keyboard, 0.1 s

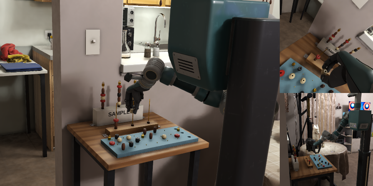R -8 436 1329, -2 100 4, -54 -4 84, 13, tips 15 33 125, 24 62 125, 6 60 125, -10 42 60, -21 40 55. Base. Camera 574, 1 26 96, 100 -5 0

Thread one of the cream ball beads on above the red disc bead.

> a14 r11 w11 x13
